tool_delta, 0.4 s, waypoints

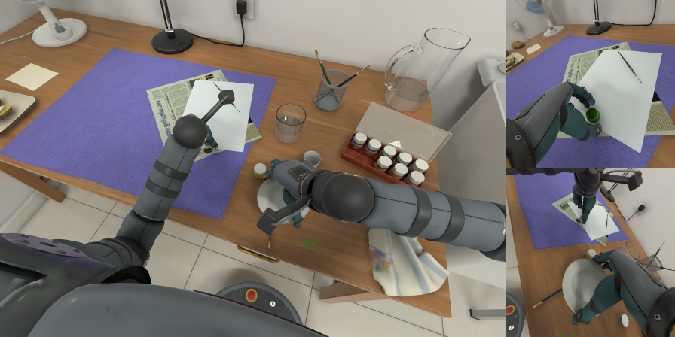R 65 464 211, 0 100 -1, -39 1 92, 96, tips 15 -18 120, 21 110 122, 4 110 124, -12 107 122, -28 103 103. L -128 501 408, 25 94 23, 68 0 -73, 43, tips 15 -18 125, 24 -76 125, 7 -76 126, -10 -40 66, -22 -39 59. Camera 1282, 0 85 53, 100 0 0

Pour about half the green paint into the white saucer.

R500500500t498507502i499493503m500497500r501494501l500500500 L500499499488500532501t500500500m500500500r500500500l500500500
